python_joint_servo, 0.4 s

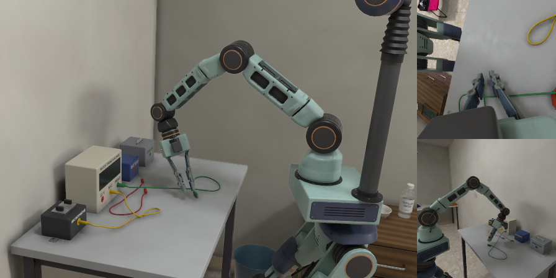R joints 18 50 -9 86 13 72 -138, 445 -152 50, -36 28 -89, 91 30 -28, 18. Torso joints 344. Base. Camera 451 1368 727, -4 -95 -31, -100 3 6
arm.servo_j([0.317, 0.873, -0.155, 1.503, 0.231, 1.254, -2.400])
arm.gripper.move(0.018)
torso.move(0.344)
base.move(0.000, 0.000, 0.000)

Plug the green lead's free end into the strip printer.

arm.servo_j([0.324, 0.898, -0.151, 1.480, 0.214, 1.251, -2.426])
